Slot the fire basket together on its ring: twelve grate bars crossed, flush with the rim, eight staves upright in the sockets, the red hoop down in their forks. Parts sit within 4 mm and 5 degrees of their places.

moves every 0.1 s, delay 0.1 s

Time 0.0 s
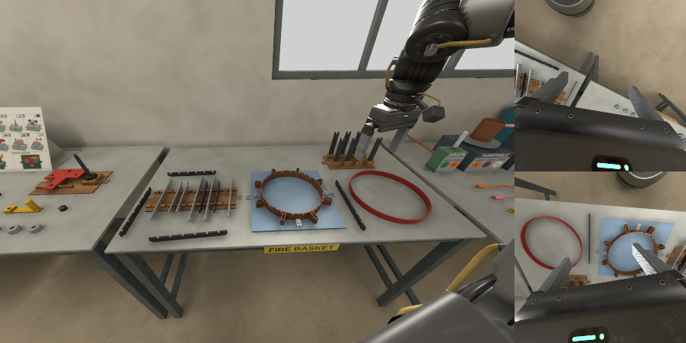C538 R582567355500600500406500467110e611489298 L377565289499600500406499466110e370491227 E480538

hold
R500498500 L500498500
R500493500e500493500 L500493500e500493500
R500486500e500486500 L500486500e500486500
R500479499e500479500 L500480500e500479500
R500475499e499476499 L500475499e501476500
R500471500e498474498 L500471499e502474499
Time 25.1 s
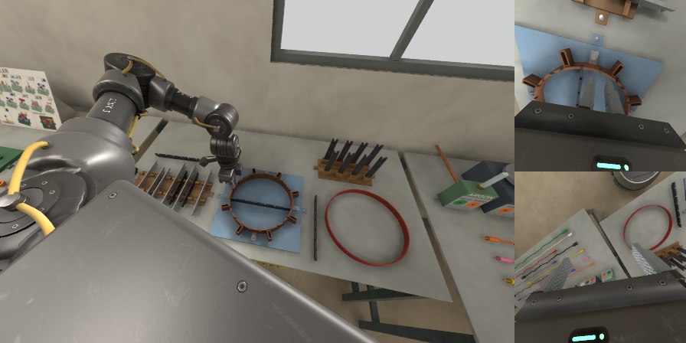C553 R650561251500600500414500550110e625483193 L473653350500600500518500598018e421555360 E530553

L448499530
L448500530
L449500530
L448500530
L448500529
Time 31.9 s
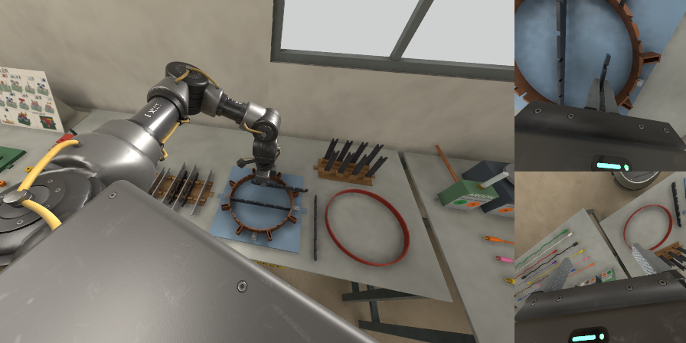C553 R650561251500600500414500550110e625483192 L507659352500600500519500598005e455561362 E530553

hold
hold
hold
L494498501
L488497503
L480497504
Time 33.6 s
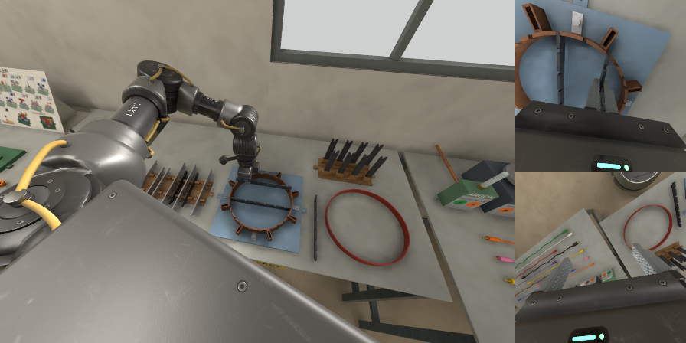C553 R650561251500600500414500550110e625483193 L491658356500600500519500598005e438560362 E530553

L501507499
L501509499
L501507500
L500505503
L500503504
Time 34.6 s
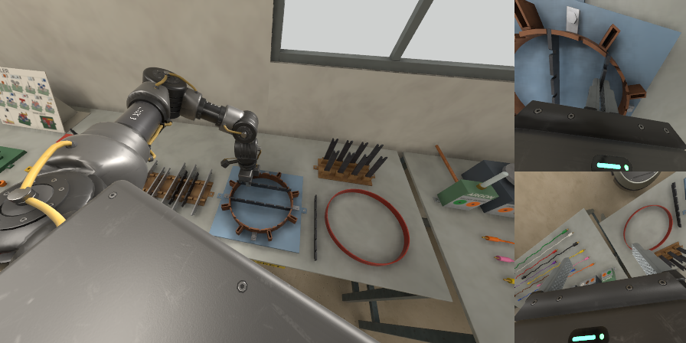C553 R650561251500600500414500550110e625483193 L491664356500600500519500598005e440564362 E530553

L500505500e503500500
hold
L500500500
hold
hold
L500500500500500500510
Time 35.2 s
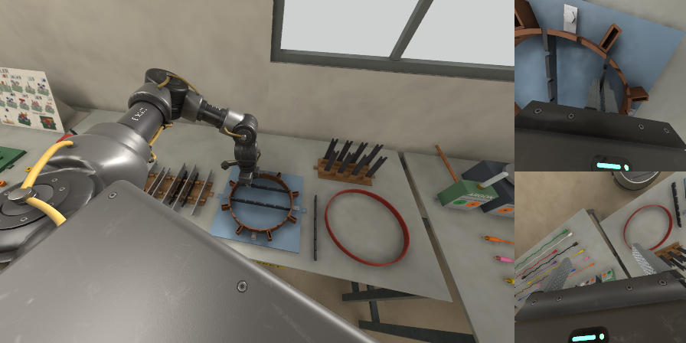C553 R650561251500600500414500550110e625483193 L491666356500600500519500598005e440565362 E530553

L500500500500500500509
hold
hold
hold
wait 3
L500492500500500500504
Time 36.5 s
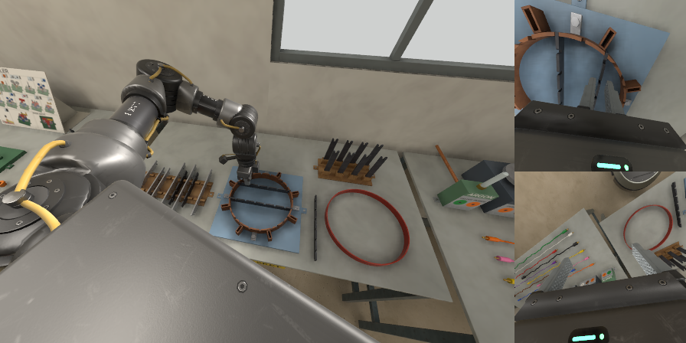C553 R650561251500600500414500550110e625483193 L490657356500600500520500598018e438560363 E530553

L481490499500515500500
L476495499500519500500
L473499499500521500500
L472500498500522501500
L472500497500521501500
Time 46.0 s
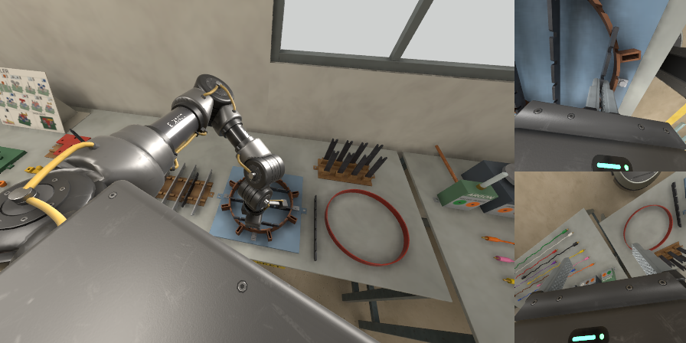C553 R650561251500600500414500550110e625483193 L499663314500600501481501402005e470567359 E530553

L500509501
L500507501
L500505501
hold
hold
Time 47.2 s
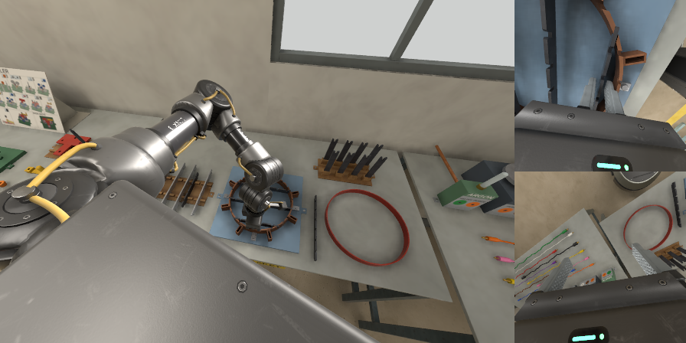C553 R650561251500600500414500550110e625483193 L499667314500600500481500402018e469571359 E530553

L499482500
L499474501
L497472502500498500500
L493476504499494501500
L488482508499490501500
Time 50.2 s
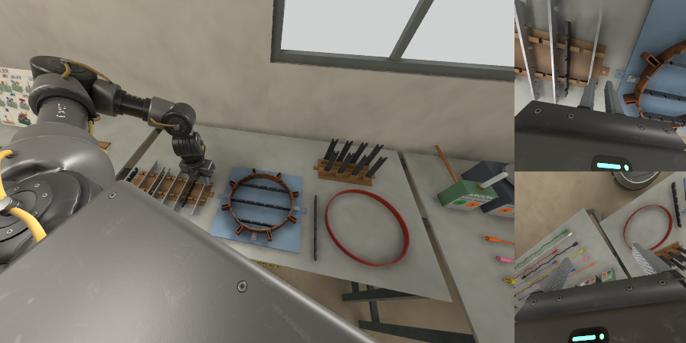C553 R650561251500600500414500550110e625483193 L447653350500600500598500481018e396552348 E530553

hold
hold
hold
L492502501
L482504502
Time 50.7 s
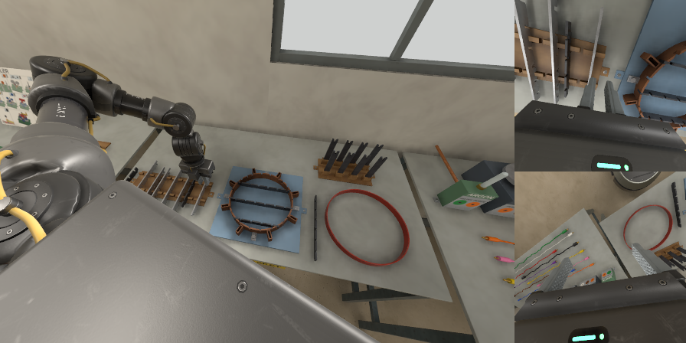C553 R650561251500600500414500550110e625483193 L446653350500600500598500481018e395552348 E530553

L468508504
L460512506
L459517506e471509475
L466520505e480510481
L480524503e492509492
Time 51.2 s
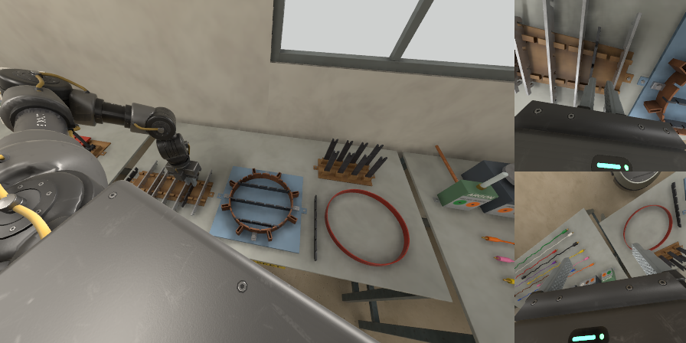C553 R650561251500600500414500550110e626483193 L431659352500600500598500481018e384554340 E530553

L492526502e503511501
L500524501e507509506
L501518500
L500510499
hold
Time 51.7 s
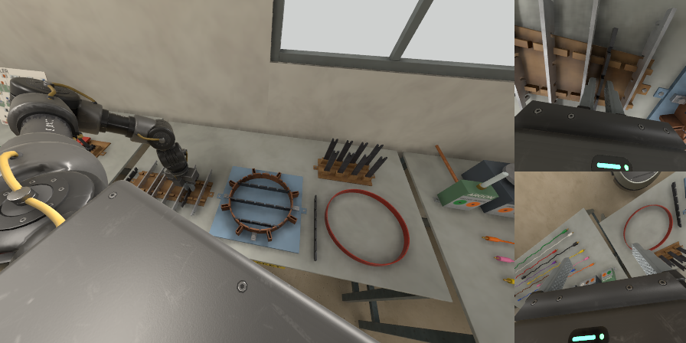C553 R650561251500600500414500550110e625483192 L427670353499600500598501481018e384559339 E530553

hold
L501500500500500500482
hold
hold
hold
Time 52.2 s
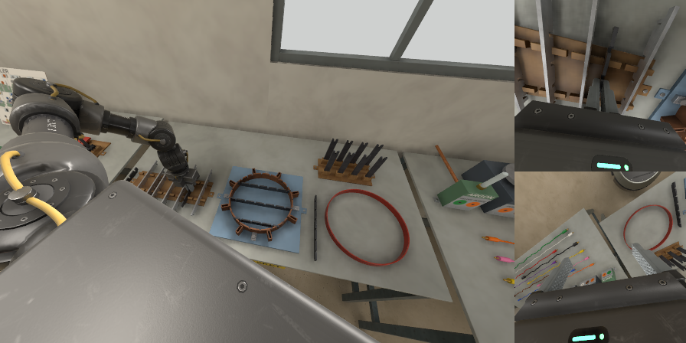C553 R650561251500600500414500550110e625483193 L428670353499600500598501481005e384559339 E530553

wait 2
L499491500
L499482500
L500472500
L501468499
L505470500500503500500
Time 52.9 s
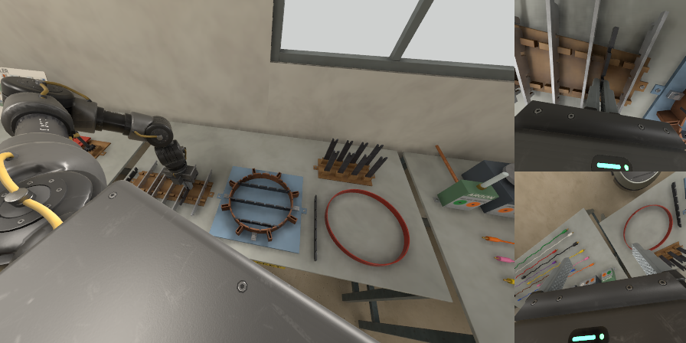C553 R650561251500600500414500550110e625483192 L427664353500600500598500481005e382557337 E530553

L510476502500506500500
L519483503500510500500
L527489503500514500500
L533495503500518500500
L536498504500520500500
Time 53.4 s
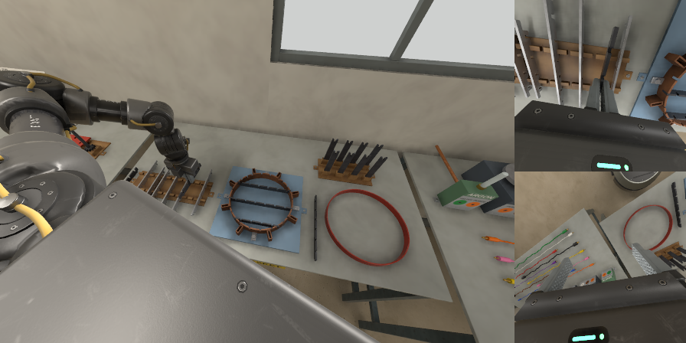C553 R650561251500600500414500550110e625483193 L434653354500600500595500469005e384554339 E530553

L537499504500520500500e535496526
L538499504500520500500e537496525
L537499504500520500500
L538500504500521499500
L538500504500521499500
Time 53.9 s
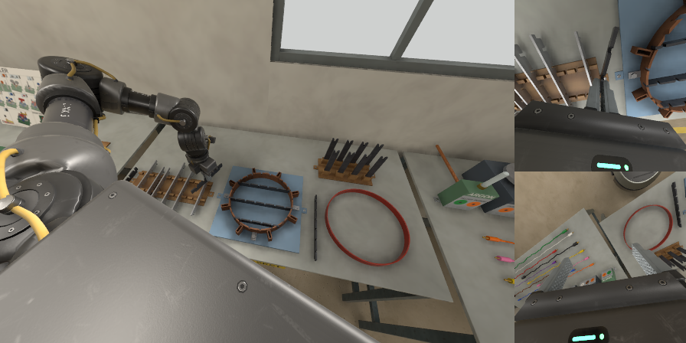C553 R650561251500600500414500550110e625483193 L451652356499600500579501439005e400553351 E530553

L537499504500521500500
L537499504500520500500
L537499504500520500500
L538499504500520499500
L538499504500521499500
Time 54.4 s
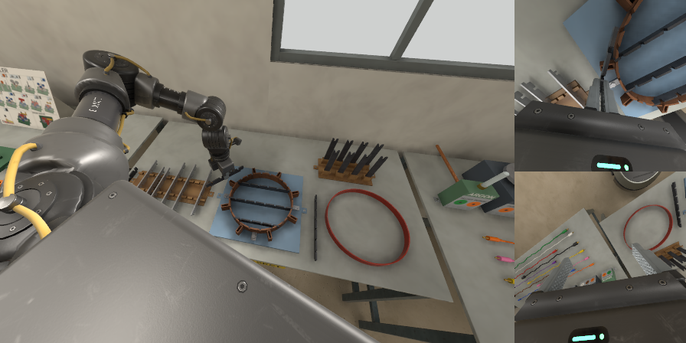C553 R650561251500600500414500550110e625483193 L471652358500600500550500414005e421553360 E530553

L537500504500521500500
L537500504500521500500
L538499504500521500500
L537499504500520499500
L537499503500520500500e539497503
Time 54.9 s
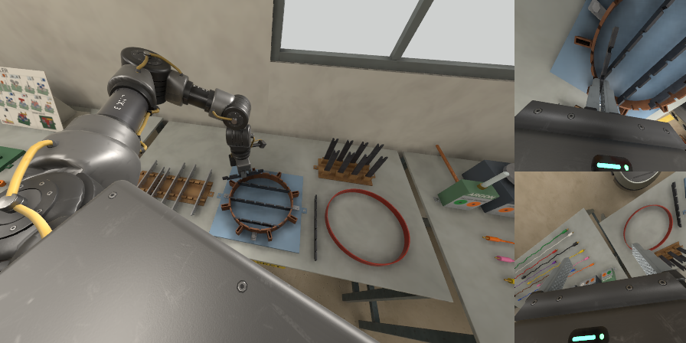C553 R650561251500600500414500550110e625483193 L490653360500600499517499401005e439553363 E530553

L536500503501520500500e537496501
L534501503501519499500e536498501
L529503503500516499500
L522505503500512500500
L514509502500508500500
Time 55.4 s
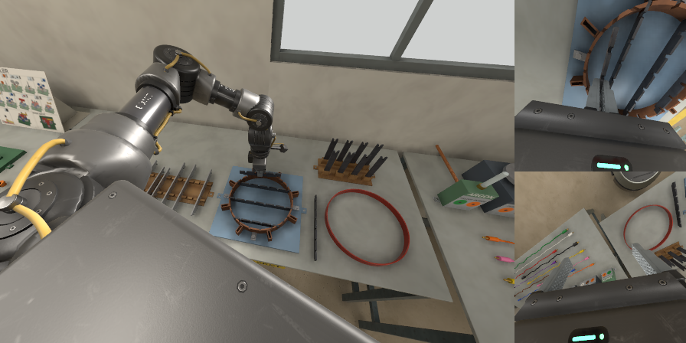C553 R650561251500600500414500550110e625483193 L505654362501600500489500401005e452553363 E530553

L507511501
L502512500
L499508500
L499504500
hold
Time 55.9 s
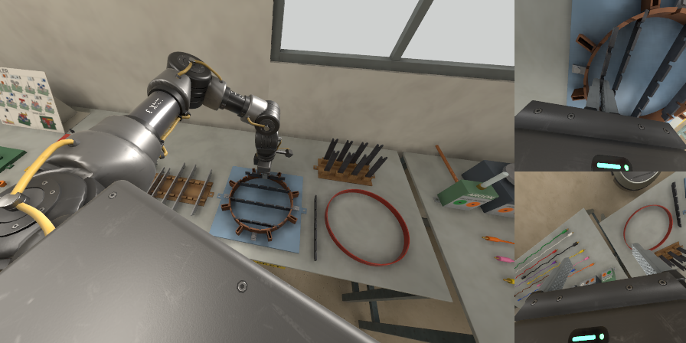C553 R650561251500600500414500550110e625483192 L509659362500600500482500402005e457557362 E530553

hold
hold
L500502499
L501505499
L501508499
L501508500
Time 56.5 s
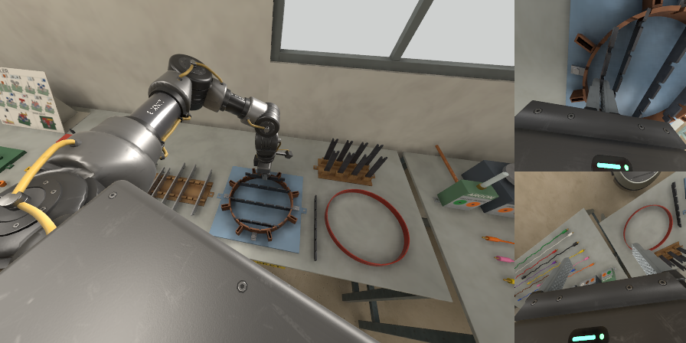C553 R650561251500600500414500550110e625483193 L509660362500600500482500402005e458557362 E530553

L500505503
L500503505
L500504504
L500505502
L500507501501500500500
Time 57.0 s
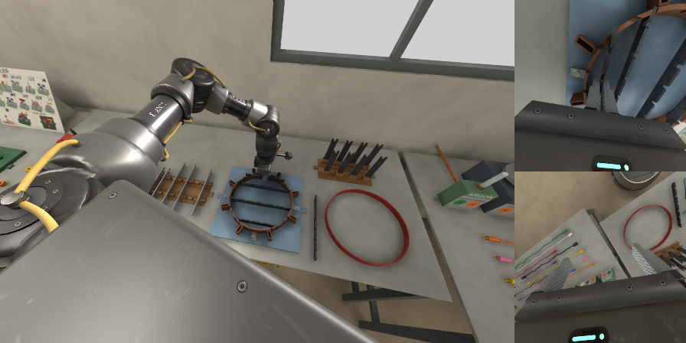C553 R650561251500600500414500550110e625483193 L509663363500600499482499402005e458560362 E530553

L500509500
L500508499
L500505499
L500502500
hold
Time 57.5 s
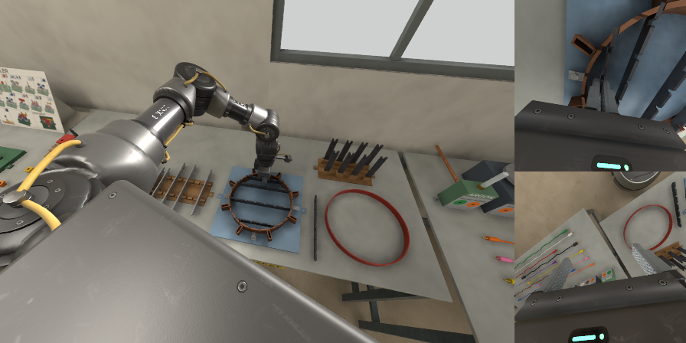C553 R650561251500600500414500550110e625483192 L509666363500600500482500402005e459562362 E530553

hold
hold
L500500500500500500514
hold
hold
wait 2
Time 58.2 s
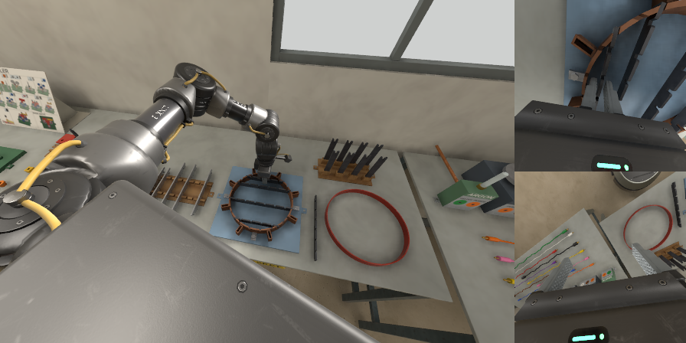C553 R650561251500600500414500550110e625483193 L509666363501600500482500402019e459562362 E530553

hold
L500492500
L499483499
L498475500
L494473499500499501500
L484476498500495501500
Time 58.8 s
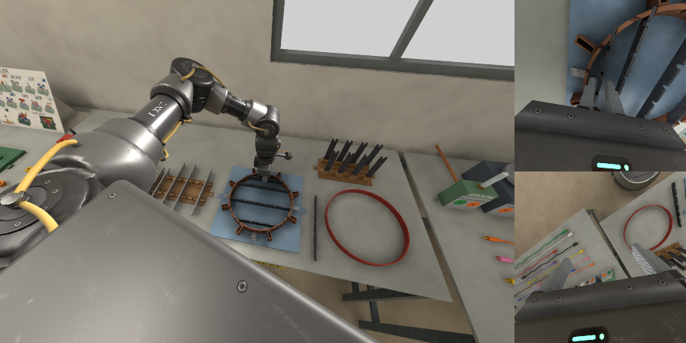C553 R650561251500600500414500550110e625483193 L509661363501600500481500402019e458558362 E530553

L471481497500491501500
L456488495500486500500
L445494494500483500500
L439498493500481500500e443496496
L439500493500481500500
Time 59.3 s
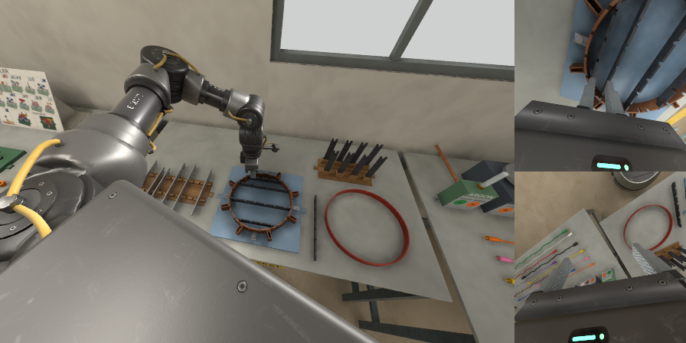C553 R650561251500600500414500550110e625483193 L493653361500600501499501400019e441553363 E530553

L439500493500480500500
L439500493500480500500
L439500493499480501500
L438500493499481501500
L439500493500481500500
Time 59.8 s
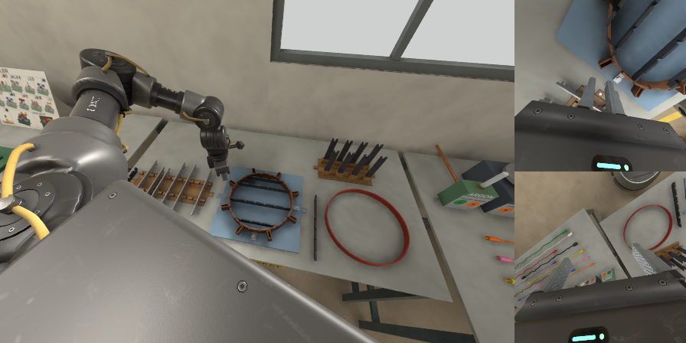C553 R650561251500600500414500550110e625483193 L463652357500600500531501405019e412552357 E530553

L439500493500481500500
L439500493500480500500
L440500493500481501500
L439500493500481501500
L439500493500481501500
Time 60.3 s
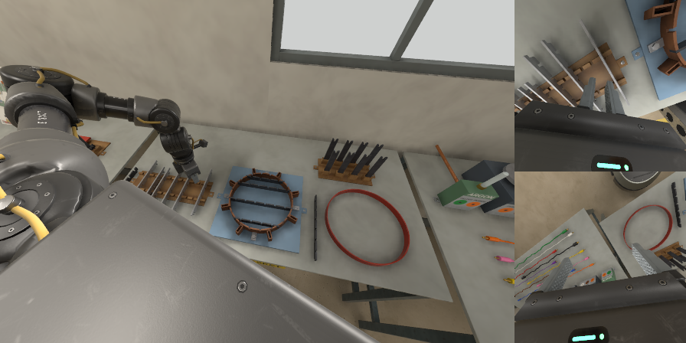C553 R650561251500600500414500550110e625483193 L434652354500600500560500420019e384553339 E530553

L440500493501481500500
L440500493501481500500
L439500493500481500500
L439500493500480501500e476506454
L439500493500480501500e479505457
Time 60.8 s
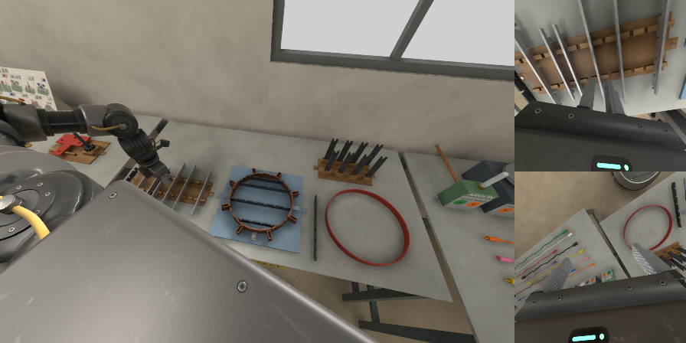C553 R650561251500600500414500550110e625483193 L401652350500600500584500446019e362555311 E530553

L441500493500481500500e483505460
L443500493500482500500e487502466
L450500494500484501500e491504473
L462500496501488501500e494501481
L474500497500492501500e497502489
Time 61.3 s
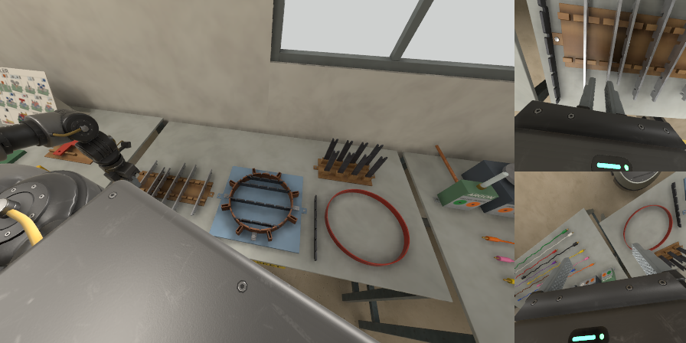C553 R650561251500600500414500550110e625483193 L377653347499600500596500472019e357557297 E530553

L487499498e499500496
L496499500500499500500
hold
hold
hold
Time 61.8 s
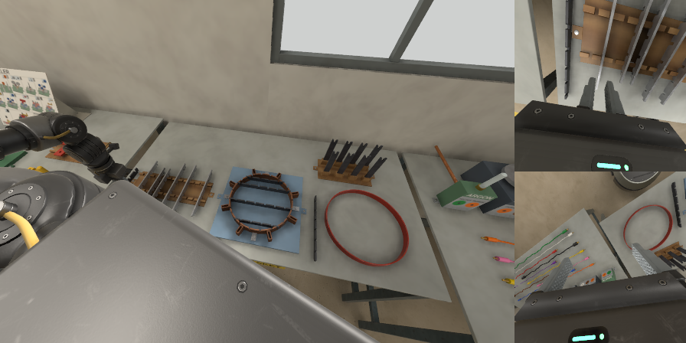C553 R650562251500600500414500550110e626484192 L370654346499600500598501479019e356558294 E530553

L492502503
L483505507
L470510512
L463515515500499500500
L461520515e507501519
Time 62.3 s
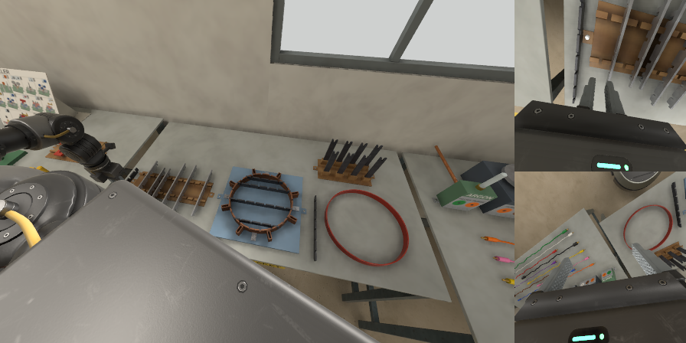C553 R650562251500600500414500550110e626484193 L362656349499600500598501479019e356557296 E530553

L468523513e508502524
L480526508e509501524
L491527504e510498524
L498523500e508498519
L500518499e507497516
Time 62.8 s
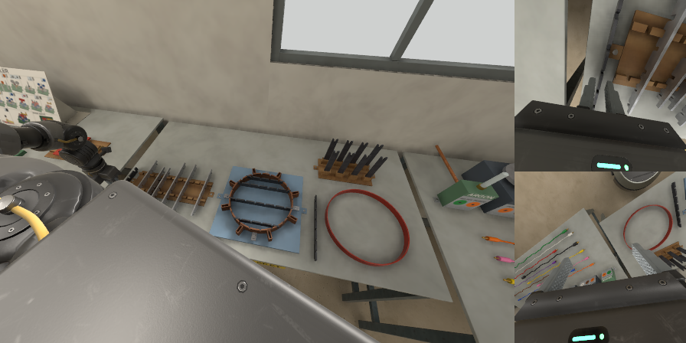C553 R650561251500600500414500550110e625483192 L351667354499600500598500480019e361556308 E530553

L501510499
L501505500
hold
L500500500500500500481
hold
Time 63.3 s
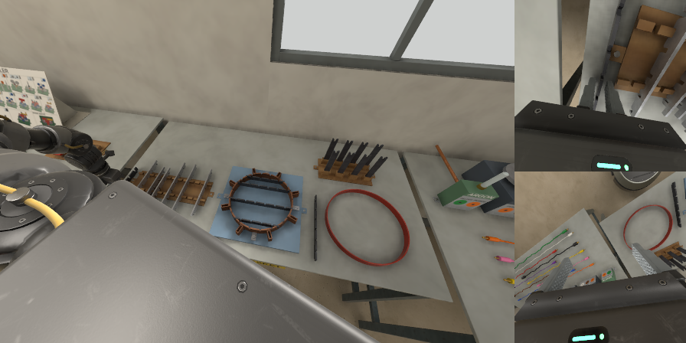C553 R650561251500600500414500550110e625483193 L351671354499600500598501480019e363556312 E530553

hold
hold
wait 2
L500492500
L500483500
L500471499
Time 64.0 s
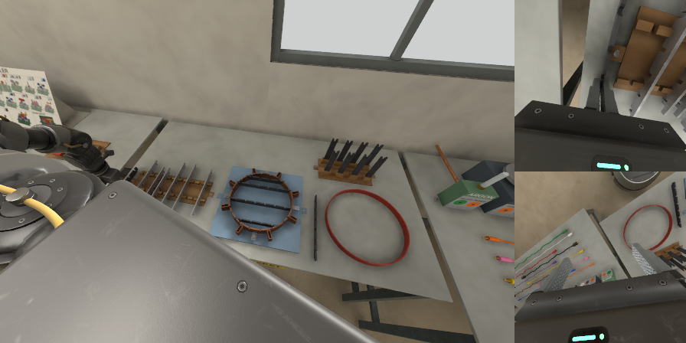C553 R650561251500600500414500550110e625483192 L351669353499600500598501480005e363556311 E530553

L501465499
L505466498500502500500
L512473498500504500500
L526481495500508500500
L540487493500511500500
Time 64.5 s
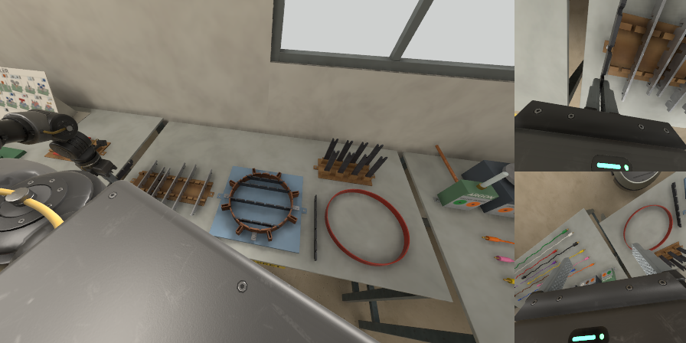C553 R650561251500600500414500550110e625483193 L354655353499600500597501476005e358553303 E530553

L551492490500515499500
L557496489500516499500
L560499488500517499500
L560500488500517500500
L560500488499518500500
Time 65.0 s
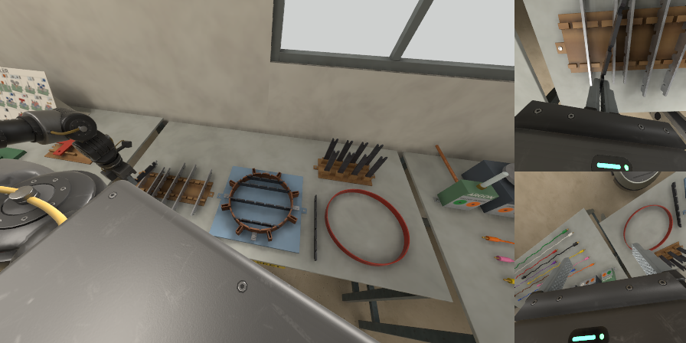C553 R650561251500600500414500550110e625483193 L379653348499600501588501452005e358551301 E530553

L559499488499517499500
L559499488500517499500
L559500488500517499500
L559499488500518500500
L559499489499518500500
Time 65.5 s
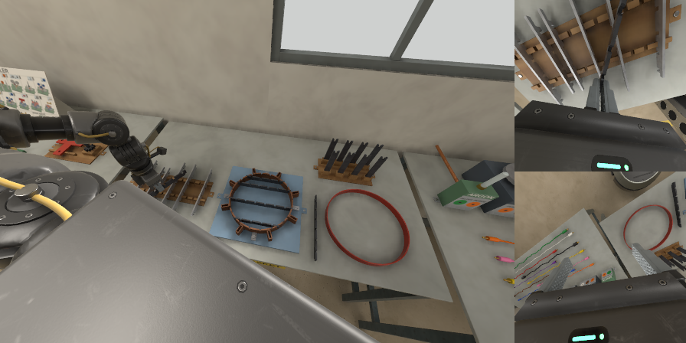C553 R650561251500600500414500550110e625483193 L411653342500600501568501427005e365553317 E530553

L559499489500517500500
L559500488500517500500e539509550
L559500488500517499500e547507550
L559499489499518500500e556505553
L559499487499517500500e561506550
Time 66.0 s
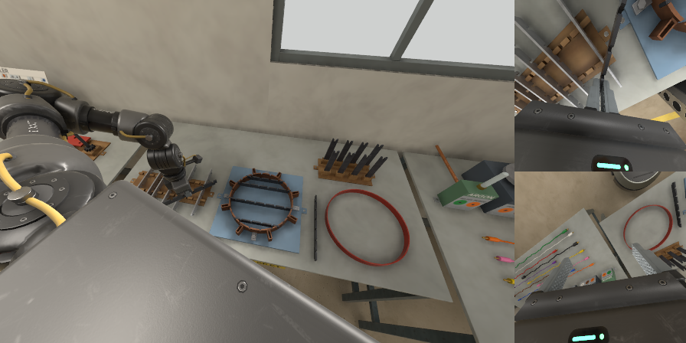C553 R650561251500600500414500550110e625483193 L437653337500600501546501411005e380557335 E530553

L559499488500517500500
L559499488500517499500
L559499487499518499500
L559499487499518500500e578502528
L559499488500517500500e579497523
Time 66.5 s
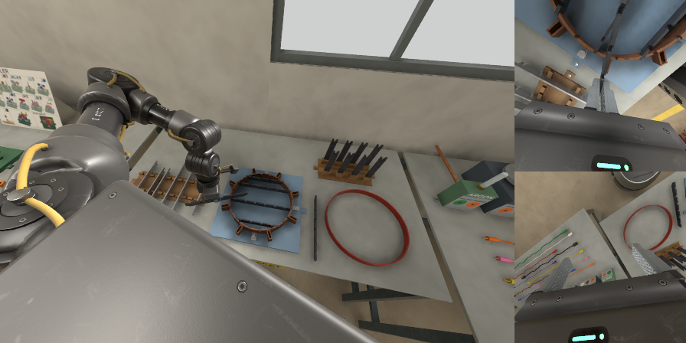C553 R650561251500600500414500550110e625483192 L465653331500600500518500402005e412561356 E530553

L559499489500517500500e583490515
L558499488500517499500e577490507
L554500489500516499500
L548502490500514499500
L535506492500511500500
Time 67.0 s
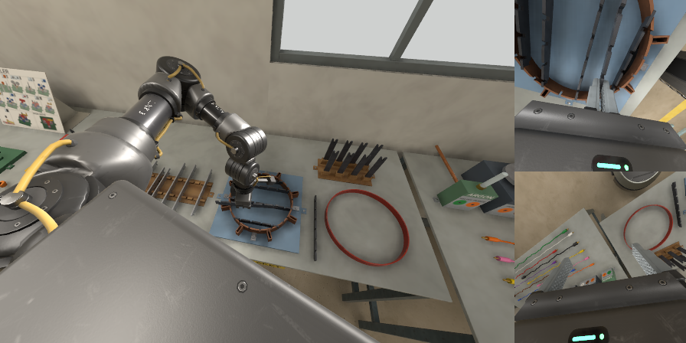C553 R650562251500600500414500550110e625483193 L493653326500600500490500400005e450559363 E530553

L523509495500507500500
L511512498
L504512500500501499500
L500509500
hold
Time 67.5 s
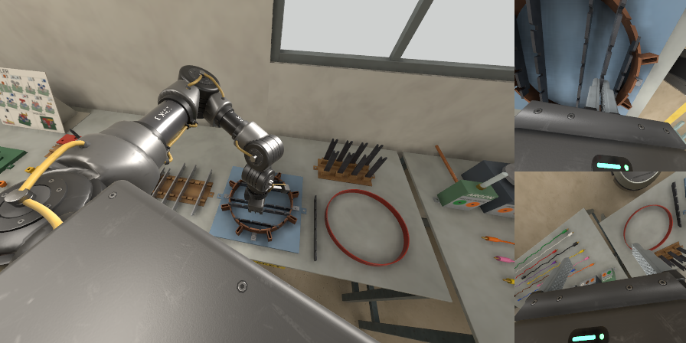C553 R650562251500600500414500550110e625483192 L501659324500600500482500402005e462563361 E530553

hold
hold
hold
L500502500
L499506500
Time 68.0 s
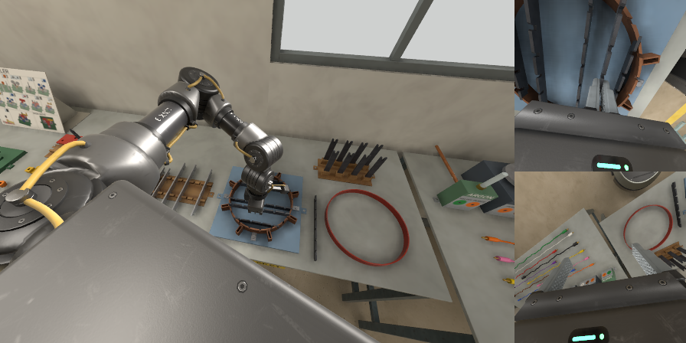C553 R650562251500600500414500550110e625483193 L501659324501600500482500402005e461564361 E530553

L499508500
L499508499
L500505497
L499503495
L499504495
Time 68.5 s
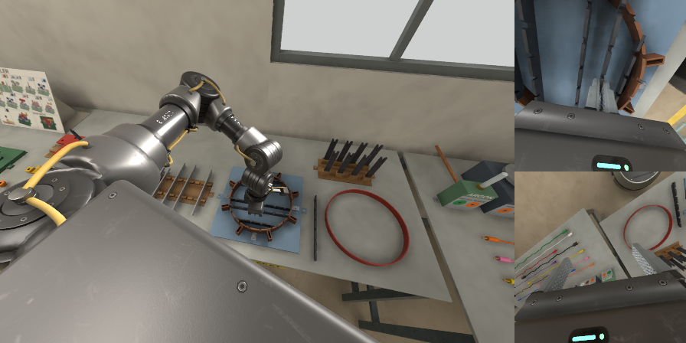C553 R650561251500600500414500550110e625483193 L501662324500600500482500402005e461566361 E530553

L499506497
L500507499
L500509500
L500508500
L500505500
